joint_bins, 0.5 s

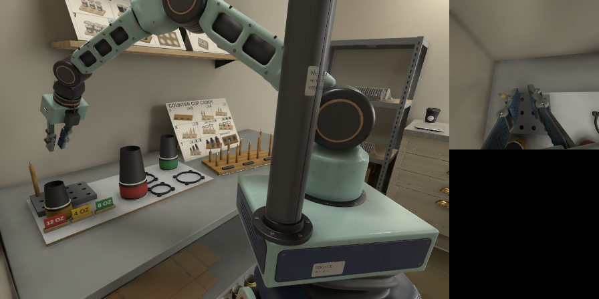R joints -57 52 9 67 -28 28 32, 432 679 193, 38 45 -81, 77 -64 0, 21. Torso joints 393. Camera -369 276 445, 93 -16 -33, -16 -99 4

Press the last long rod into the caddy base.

109 150 126 92 127 144 133 39 128
